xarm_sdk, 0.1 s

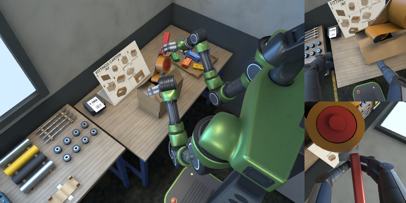R 640 -333 439, 78 48 -41, -1 66 75, 16, tips 0 -17 145, 12 16 146, -12 16 146. L 524 -107 356, 58 -1 -81, -36 -90 -24, 107, tips 0 62 146, 12 -61 146, -12 -61 147. Base. Camera 66 544 1368, 35 -46 -82, -79 -61 1
right.set_servo_cartesian([640.2, -332.5, 439.1, 118.6, 31.2, 137.5])
right.set_gripper_position(107)
right.move_thumb(0.0, -17.1, 144.9)
right.move_index(11.5, 16.2, 146.0)
right.move_middle(-11.5, 15.5, 146.1)
left.set_servo_cartesian([524.2, -106.7, 356.0, -163.6, -31.9, -30.5])
left.set_gripper_position(718)
left.move_thumb(0.0, 62.2, 145.6)
left.move_index(11.5, -61.5, 146.5)
left.move_middle(-11.5, -61.4, 146.7)
base.move(0.0, 0.0, 0.0)

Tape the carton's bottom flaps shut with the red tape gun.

right.set_servo_cartesian([637.9, -358.4, 441.2, 116.2, 31.0, 135.2])
right.set_gripper_position(7)
right.move_thumb(0.0, 10.2, 131.7)
right.move_index(11.5, -5.5, 136.3)
right.move_middle(-11.5, -5.9, 136.7)
left.set_servo_cartesian([532.2, -115.8, 353.1, -163.0, -30.4, -36.8])
left.set_gripper_position(720)
left.move_thumb(0.0, 62.5, 145.6)
left.move_index(11.5, -61.2, 146.4)
left.move_middle(-11.5, -61.8, 146.7)
base.move(0.0, -0.1, 0.0)
